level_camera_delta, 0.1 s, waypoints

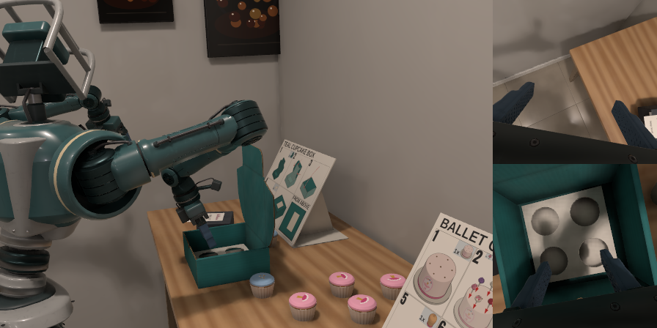R -130 464 1184, 34 94 11, 30 0 -95, 70. L -468 260 1552, 16 88 45, 95 -1 -33, 110. Base. Camera 557, -1 21 98, 100 5 0

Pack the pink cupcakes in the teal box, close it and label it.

R512478482500500500507 L500500500 B500500500
